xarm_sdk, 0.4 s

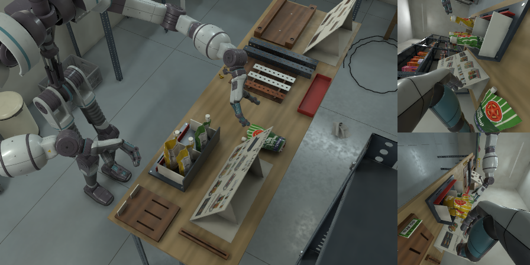R 577 -265 196, 84 -14 -52, 17 98 1, 34, tips 21 31 153, 30 85 154, 5 85 154. L 853 261 140, 73 -1 -69, -3 100 -5, 119, tips 22 14 152, 30 -130 153, 5 -131 154. Base. Camera 1216 -812 1499, -30 51 -81, 87 50 -1
right.set_servo_cartesian([577.2, -265.1, 196.2, 179.2, 58.4, 169.3])
right.set_gripper_position(245)
right.move_thumb(21.4, 30.7, 152.8)
right.move_index(30.1, 85.5, 154.5)
right.move_middle(5.3, 85.2, 154.0)
left.set_servo_cartesian([853.3, 261.5, 139.9, -175.9, 46.4, -175.1])
left.set_gripper_position(850)
left.move_thumb(21.5, 14.1, 151.7)
left.move_index(29.7, -129.8, 153.4)
left.move_middle(5.5, -130.8, 154.1)
base.move(0.0, 0.0, 0.0)

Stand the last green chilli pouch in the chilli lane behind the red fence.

right.set_servo_cartesian([577.3, -265.3, 196.0, 179.1, 58.4, 169.3])
right.move_thumb(21.4, 30.1, 152.8)
right.move_index(30.1, 84.7, 154.6)
right.move_middle(5.3, 84.5, 154.0)
left.set_servo_cartesian([927.4, 273.4, 95.7, -176.6, 46.9, -176.3])
left.move_thumb(21.5, 14.2, 152.0)
left.move_middle(5.4, -130.8, 154.2)
base.move(-0.1, 0.1, 0.0)
